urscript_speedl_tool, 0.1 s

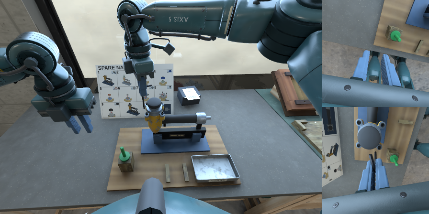R -60 264 368, 0 100 -1, 37 -1 -93, 4. L -219 302 243, 1 100 1, 100 -1 6, 24. Base. Head -3 42. Camera 592, 0 67 74, 100 0 0

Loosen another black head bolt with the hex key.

speedl(in_tool([-0.010, -0.042, -0.007, 0.00, -0.03, 2.06]), a=5) # right
rq_move(254) # right
speedl(in_tool([0.000, 0.000, 0.000, 0.00, 0.00, 0.00]), a=5) # left
rq_move(200) # left
set_base([0.000, 0.000, 0.00])
set_head([0.00, 0.00])
